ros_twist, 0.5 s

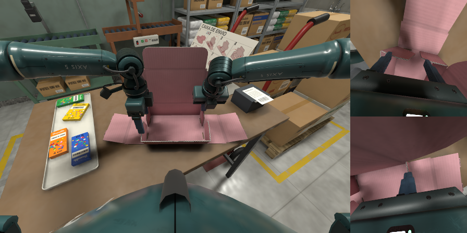R 512 -117 87, 37 1 -93, 1 -100 0, 0. L 436 116 94, -1 0 -100, 100 1 -1, 86. Base. Head 0 46. Camera 108 0 450, 70 0 -72, 0 -100 0

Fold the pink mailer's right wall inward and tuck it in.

right_twist: {linear: {x: 0.000, y: 0.000, z: 0.000}, angular: {x: 0.00, y: 0.00, z: 0.00}}
right_gripper: {position: 0.000}
left_twist: {linear: {x: 0.045, y: 0.001, z: -0.010}, angular: {x: 0.00, y: 0.00, z: 0.00}}
left_gripper: {position: 0.075}
cmd_vel: {linear: {x: 0.000, y: 0.000}, angular: {z: 0.000}}
head: {pan: 0.00, tilt: 0.00}
